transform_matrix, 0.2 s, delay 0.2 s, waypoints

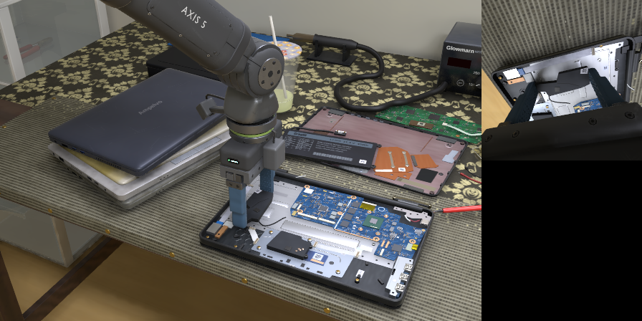R 223 557 23, 0 0 -100, -1 100 0, 82. Camera 554 -60 548, -42 73 -54, 88 47 -4
matrix: -1.000 -0.011 -0.001 0.223 -0.011 1.000 -0.002 0.557 0.001 -0.002 -1.000 0.023; gripper: 0.082

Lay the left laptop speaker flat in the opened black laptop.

matrix: -1.000 -0.011 -0.002 0.223 -0.011 1.000 -0.002 0.557 0.002 -0.002 -1.000 0.023; gripper: 0.088
